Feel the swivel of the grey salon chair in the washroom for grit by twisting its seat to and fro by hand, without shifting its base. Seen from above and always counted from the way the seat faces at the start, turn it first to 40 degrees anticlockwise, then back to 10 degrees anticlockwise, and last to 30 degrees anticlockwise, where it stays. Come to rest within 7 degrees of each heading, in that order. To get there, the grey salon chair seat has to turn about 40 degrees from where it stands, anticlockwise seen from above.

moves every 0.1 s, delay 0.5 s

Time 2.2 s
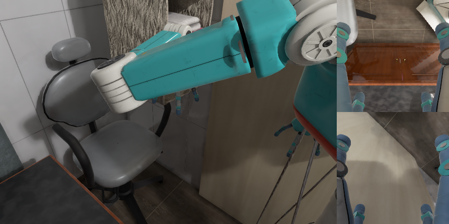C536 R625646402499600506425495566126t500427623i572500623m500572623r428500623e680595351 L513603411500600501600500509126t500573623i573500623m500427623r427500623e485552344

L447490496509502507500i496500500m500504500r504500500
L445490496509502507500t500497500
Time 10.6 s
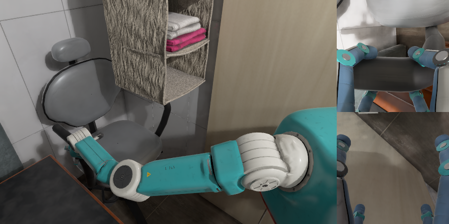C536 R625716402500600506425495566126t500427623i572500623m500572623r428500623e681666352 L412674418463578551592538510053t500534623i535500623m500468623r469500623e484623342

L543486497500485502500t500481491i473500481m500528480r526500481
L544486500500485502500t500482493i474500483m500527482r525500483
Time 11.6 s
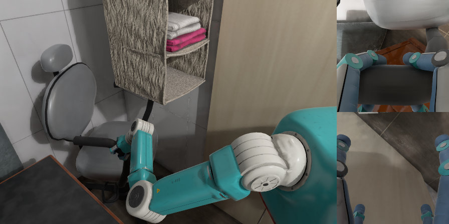C536 R624716402500600506425496566126t500427623i572500623m500572623r428500623e681666352 L454677423443579523573536557031t500526619i520500619m500482619r484500619e494640337

hold
L505485495500501502500
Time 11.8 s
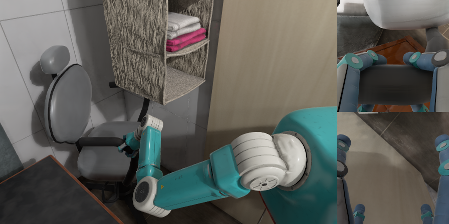C536 R624717403500600506425496566126t500427623i572500623m500572623r428500623e681666352 L460677426441579518568536564032t500527619i520500620m500482620r484500619e497642343

Li478500486m500523485
Lt500486495i479500487m500522486r520500487
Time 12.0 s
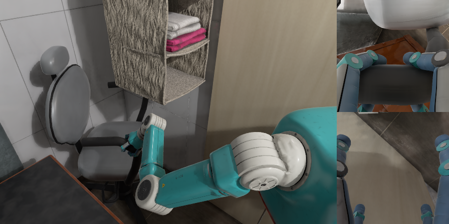C536 R624716403500600506425496566126t500427623i572500623m500572623r428500623e681666352 L461677427440578517567536565032t500527619i520500620m500482620r484500619e498643345

hold
Lt500487495i480500488m500521487r519500488
hold
L504485494
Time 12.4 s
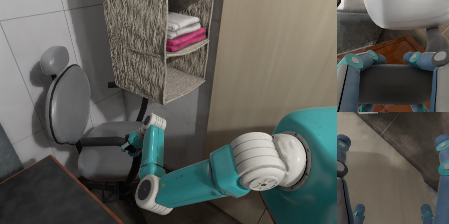C536 R624716403500600506425496566126t500427623i572500623m500572623r428500623e681666352 L461677427441579517567536565032t500527619i520500620m500481620r484500619e499643345

L496485490500504502500
L485486486500508502500
L470486480500513502500t500485495i479500487m500522486r520500487e480485471
L459486477500517502500t500484494i478500486m500523485r521500486
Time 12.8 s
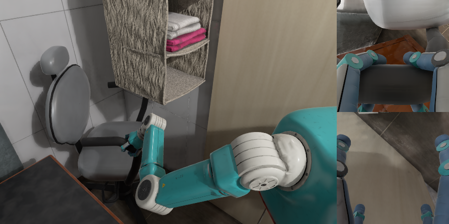C536 R624716403500600506425496566126t500427623i572500623m500572623r428500623e681666352 L461677427441579517567536565032t500527619i520500620m500481620r483500619e499643345

L453486478500519503500
L451486481500519503500
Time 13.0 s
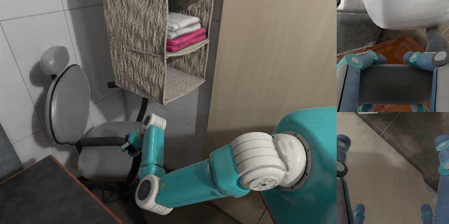C536 R624717403500600506425496566126t500427623i572500623m500572623r428500623e681666352 L461677427441579518567536565032t500527619i520500620m500482620r483500619e499643345

L450487484500519502500
L451487487500519502500
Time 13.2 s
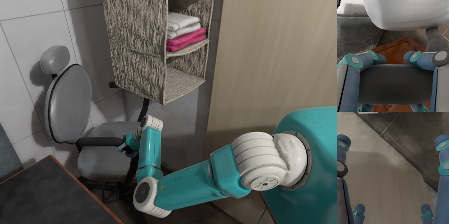C536 R625717403500600506425496566126t500427623i572500623m500572623r428500623e681666352 L458677425442579522571535560033t500528619i520500620m500482620r484500619e497643342

L459486489500515503500
L470486491500511503500
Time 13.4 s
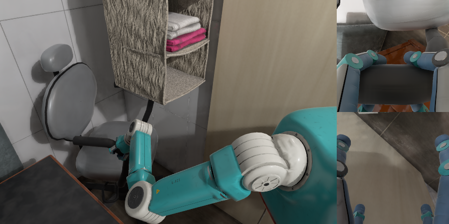C536 R625717402500600506425496566126t500427623i572500623m500572623r428500623e681666352 L449677422446579529578535551032t500528619i520500620m500482620r484500619e493639336

L484486492
hold
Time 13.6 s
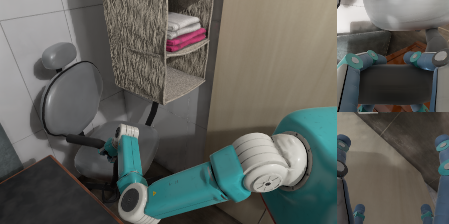C536 R625716402500600506425496566126t500427623i572500623m500572623r428500623e681666352 L439677420450579536584535540032t500527619i520500620m500482619r484500619e490635332

L496486491501501503500
hold
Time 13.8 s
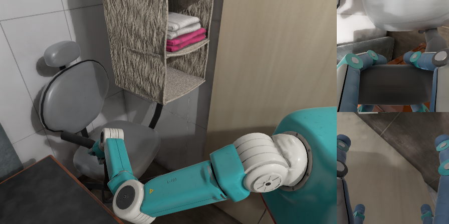C536 R625717402500600506425496566126t500427623i572500623m500572623r428500623e681666352 L430677419455579542589535529032t500527619i520500620m500482619r484500619e487631331

hold
hold
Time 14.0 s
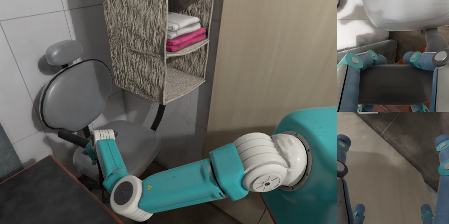C536 R625717403500600506425496566126t500427623i572500623m500572623r428500623e681666352 L425676419458579544590535524032t500527619i520500620m500482619r484500619e486629332

hold
hold
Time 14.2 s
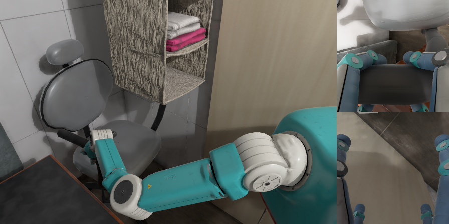C536 R625717402500600506425496566126t500427623i572500623m500572623r428500623e681666352 L425676419458579545591535523032t500527619i520500620m500482619r484500619e485629333

hold
hold
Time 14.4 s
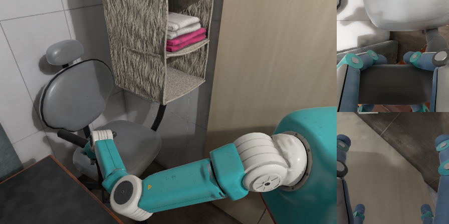C536 R625717403500600506425496566126t500427623i572500623m500572623r428500623e681666352 L425676419457579545590536524032t500527619i520500620m500482619r484500619e485629332

hold
L506486491500498502500e497496489
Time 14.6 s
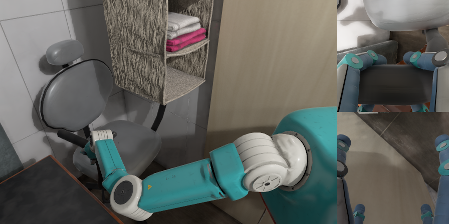C536 R625717403500600506425496566126t500427623i572500623m500572623r428500623e681666352 L425676419457579545590536524032t500527619i520500620m500482619r484500619e485629332

L516486492500494502500e499499486
L531486493500490502500
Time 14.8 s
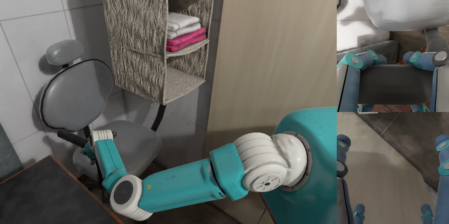C536 R625717403500600506425496566126t500427623i572500623m500572623r428500623e681666352 L425676419457579545590536524032t500527619i520500620m500482619r484500619e485629332

L540486495500486503500
L544486498500484503500
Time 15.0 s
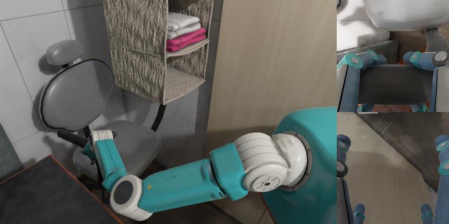C536 R625717403500600506425496566126t500427623i572500623m500572623r428500623e681666352 L425676419457579545590536524032t500527619i520500620m500482619r484500619e485629332

L543486500500485502500
L535486500501488502500
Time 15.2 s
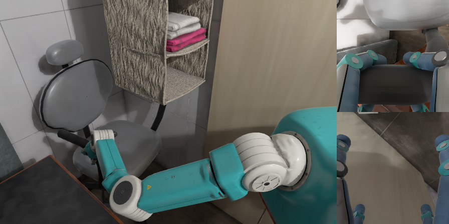C536 R624717403500600506425496566126t500427623i572500623m500572623r428500623e681666352 L426677419456579543590536526031t500527619i520500620m500482619r484500619e485629332

L525485499501492503500t500486495i479500487m500522486r520500487
L514485496500496503500
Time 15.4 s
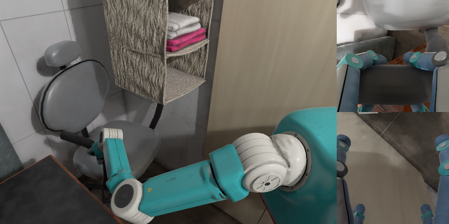C536 R624717402500600506425496566126t500427623i572500623m500572623r428500623e681666352 L433677419453579539587536533032t500527619i520500620m500482620r484500619e486630331

hold
hold
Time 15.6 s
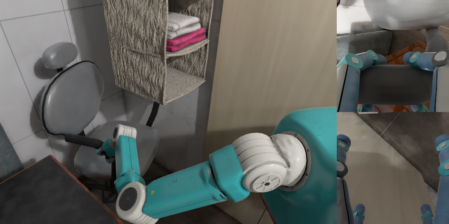C536 R624717403500600506425496566126t500427623i572500623m500572623r428500623e681666352 L442677420448579533582536544032t500527619i520500620m500482620r484500619e489634331

hold
Lt500493498i488500495m500512494r511500494
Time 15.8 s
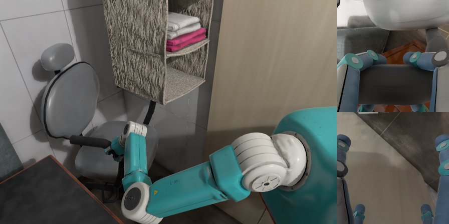C536 R624717403500600506425496566126t500427623i572500623m500572623r428500623e681666352 L448677421445579529578536551032t500527619i520500620m500482620r484500619e491637334

L504485493t500499500i499500500m500501500r501500500
L504484492t500501500i501500500m500499500r499500500
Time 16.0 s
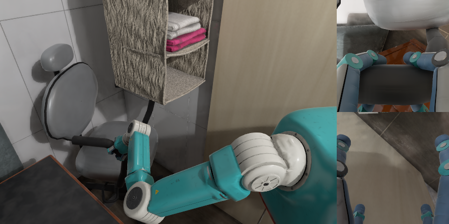C536 R624717403500600506425496566126t500427623i572500623m500572623r428500623e681666352 L450677422445579527577536553032t500527619i520500620m500482620r484500619e492639335

L505483492t500501499i501500499m500498499r498500499
L508480491t500501500i501500499m500498499r498500499
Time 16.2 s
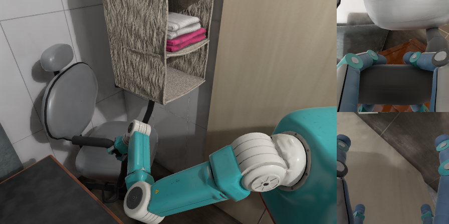C536 R624717403500600506425496566126t500427623i572500623m500572623r428500623e681666352 L450677422445579527577536553032t500527619i520500620m500482620r484500619e492639335

L511475490t500506501i508500499m500489500r489500500
L518466487t500516501i517500499m500477500r475500500e493492489
